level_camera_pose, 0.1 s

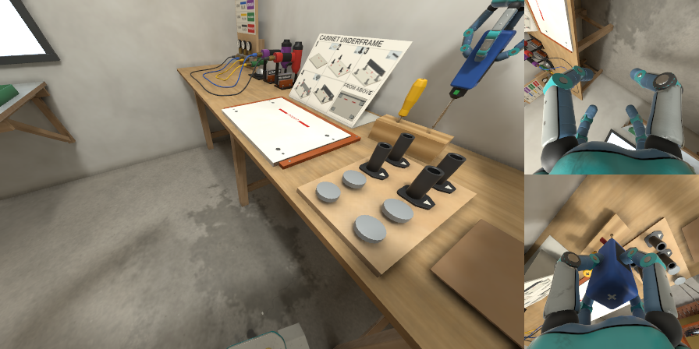R 490 60 463, 2 100 0, -82 1 -57, 34, tips 0 -23 121, 24 0 122, 0 25 122, -24 0 122. L -386 -45 193, 10 82 56, 12 55 -83, 70, tips 0 42 123, 41 0 123, 0 -42 123, -42 0 123. Base. Head -15 42. Camera 323, 0 67 74, 100 0 0
R623515366502600500418501443034t500500500i500500500m500500500r500500500 L404489298510582556512555417070t500500500i500500500m500500500r500500500 B500500500 E500500

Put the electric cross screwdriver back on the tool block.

R622518366503600500418502443020t500538470i453500453m500451451r548500453 E501500
